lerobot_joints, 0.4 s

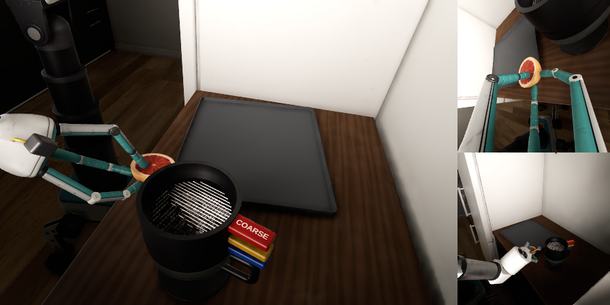R joints 66 111 -119 117 6 18 -135, 374 -449 99, 64 44 -64, -49 -40 -77, 27, tips 0 -15 200, 19 11 200, -19 13 200. Torso joints 427. Base. Camera 541 -793 440, -2 77 -63, 100 7 5
{"j1.pos": 65.6, "j2.pos": 110.7, "j3.pos": -118.7, "j4.pos": 116.9, "j5.pos": 6.2, "j6.pos": 18.0, "j7.pos": -134.6, "grip.pos": 15, "thumb_x.pos": 0.0, "thumb_y.pos": -15.3, "thumb_z.pos": 199.7, "index_x.pos": 18.5, "index_y.pos": 11.4, "index_z.pos": 200.0, "middle_x.pos": -18.5, "middle_y.pos": 13.0, "middle_z.pos": 199.5, "t1.pos": 426.6, "forward.pos": 0.0, "left.pos": 0.0, "turn_left.pos": 0.0}

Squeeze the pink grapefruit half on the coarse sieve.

{"j1.pos": 27.3, "j2.pos": 119.5, "j3.pos": -77.4, "j4.pos": 125.6, "j5.pos": -21.7, "j6.pos": 10.8, "j7.pos": -98.1, "grip.pos": 7, "thumb_x.pos": 0.0, "thumb_y.pos": -0.7, "thumb_z.pos": 195.0, "index_x.pos": 0.6, "index_y.pos": -0.2, "index_z.pos": 193.4, "middle_x.pos": -1.4, "middle_y.pos": 1.4, "middle_z.pos": 193.3, "t1.pos": 424.6, "forward.pos": -0.2, "left.pos": 0.1, "turn_left.pos": 0.0}
